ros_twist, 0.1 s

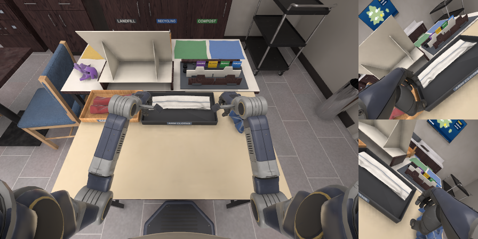R 542 -201 138, 14 1 -99, 99 6 14, 38, tips 15 21 124, 21 73 125, 4 73 125, -13 74 122, -28 76 109. L 543 143 138, 14 -2 -99, -98 11 -14, 38, tips 15 -20 124, 21 -74 125, 4 -74 125, -13 -74 122, -28 -76 109. Base. Head 0 56. Camera 104 0 706, 56 0 -83, 0 -100 0

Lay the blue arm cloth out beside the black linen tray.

right_twist: {linear: {x: 0.058, y: -0.040, z: -0.017}, angular: {x: 0.00, y: 0.05, z: 0.00}}
right_gripper: {position: 0.038}
right_thumb: {thumb_x: 0.000, thumb_y: 0.000, thumb_z: 0.000}
right_index: {index_x: 0.000, index_y: 0.000, index_z: 0.000}
right_middle: {middle_x: 0.000, middle_y: 0.000, middle_z: 0.000}
right_ring: {ring_x: 0.000, ring_y: 0.000, ring_z: 0.000}
right_little: {little_x: 0.000, little_y: 0.000, little_z: 0.000}
left_twist: {linear: {x: 0.000, y: 0.000, z: 0.000}, angular: {x: 0.00, y: 0.00, z: 0.00}}
left_gripper: {position: 0.038}
left_thumb: {thumb_x: 0.000, thumb_y: 0.000, thumb_z: 0.000}
left_index: {index_x: 0.000, index_y: 0.000, index_z: 0.000}
left_middle: {middle_x: 0.000, middle_y: 0.000, middle_z: 0.000}
left_ring: {ring_x: 0.000, ring_y: 0.000, ring_z: 0.000}
left_little: {little_x: 0.000, little_y: 0.000, little_z: 0.000}
cmd_vel: {linear: {x: 0.000, y: 0.000}, angular: {z: 0.00}}
head: {pan: 0.00, tilt: 0.00}
